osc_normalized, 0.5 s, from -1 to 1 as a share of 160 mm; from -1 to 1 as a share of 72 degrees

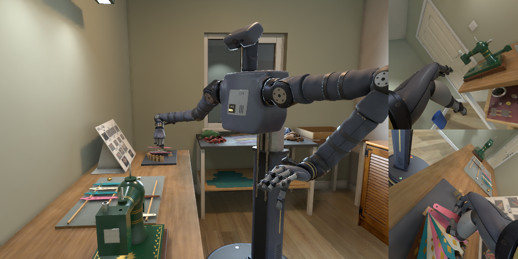R 175 -673 70, 0 -1 -100, 42 91 0, 7, tips 17 29 107, 18 60 108, 7 44 71, -10 40 63, -22 40 57. L 337 379 152, 72 0 -70, -70 0 -72, 96, tips 15 12 123, 21 -106 124, 4 -106 125, -13 -107 122, -28 -104 102. Base. Camera 900 829 459, -54 -83 -16, -83 55 -1

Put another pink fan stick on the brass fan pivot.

[-0.011, -0.009, -0.021, 0.015, 0.023, 0.001, 0.90, 0.000, 0.000, 0.000, 0.000, 0.000, 0.000, 0.000, 0.000, 0.000, 0.000, 0.000, 0.000, 0.000, 0.000, 0.000, 0.000, 0.000, 0.000, 0.000, 0.000, 0.000, -1.00, 0.000, 0.000, 0.000, 0.000, 0.000, 0.000, 0.000, 0.000, 0.000, 0.000, 0.000, 0.000, 0.000, 0.000, 0.000, 0.000, 0.000, 0.000]
